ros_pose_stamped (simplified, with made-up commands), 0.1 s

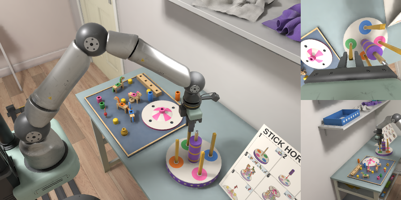R 560 -238 932, 1 0 -100, -38 -92 0, 23. Camera 55 -749 1708, 40 63 -67, 83 -56 -3
pose: {position: {x: 0.5597, y: -0.2382, z: 0.9318}, orientation: {x: -0.981, y: 0.194, z: -0.003, w: 0.001}}
gripper: {position: 0.0226}

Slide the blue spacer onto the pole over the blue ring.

pose: {position: {x: 0.5610, y: -0.2341, z: 0.9717}, orientation: {x: -0.982, y: 0.190, z: -0.001, w: 0.001}}
